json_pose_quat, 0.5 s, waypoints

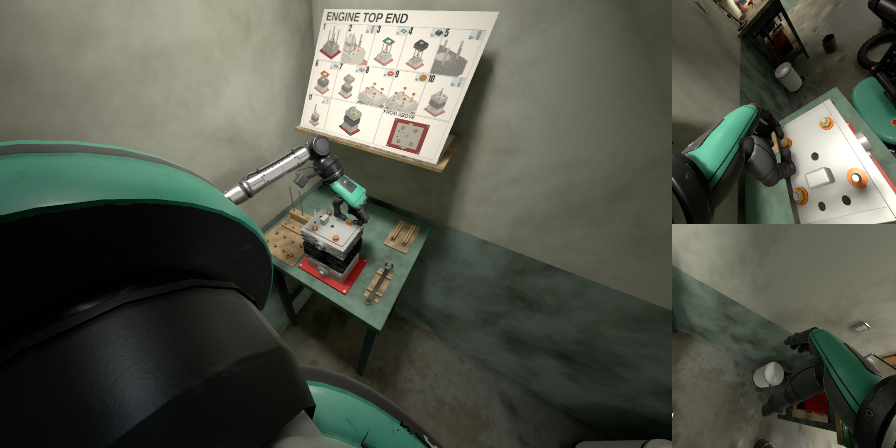R 378 -440 493, 0 0 -100, 100 0 0, 96, tips 15 -12 123, 21 106 124, 4 106 125, -13 107 122, -28 104 102. L 422 340 186, 1 0 -100, -25 97 0, 9, tips 17 -30 105, 18 -64 107, 6 -44 64, -10 -42 57, -22 -41 52. Base. Head 43 45. Camera 64 55 641, 51 48 -71, 68 -73 -1
{"right": {"position": [0.378, -0.440, 0.493], "rotation": [0.000, -0.707, -0.707, 0.000], "gripper": 0.096, "thumb": [0.015, -0.012, 0.123], "index": [0.021, 0.106, 0.124], "middle": [0.004, 0.106, 0.125], "ring": [-0.013, 0.107, 0.122], "little": [-0.028, 0.104, 0.102]}, "left": {"position": [0.422, 0.340, 0.186], "rotation": [0.003, -0.126, 0.992, 0.000], "gripper": 0.009, "thumb": [0.017, -0.030, 0.105], "index": [0.018, -0.064, 0.107], "middle": [0.006, -0.044, 0.064], "ring": [-0.010, -0.042, 0.057], "little": [-0.022, -0.041, 0.052]}, "base": [0.000, 0.000, 0.000], "head": [0.751, 0.784]}

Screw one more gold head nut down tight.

{"left": {"position": [0.421, 0.341, 0.185], "rotation": [0.002, -0.361, 0.933, 0.001], "thumb": [0.017, -0.029, 0.107], "index": [0.017, -0.064, 0.107], "middle": [0.006, -0.044, 0.073], "ring": [-0.010, -0.041, 0.064], "little": [-0.022, -0.040, 0.058]}}
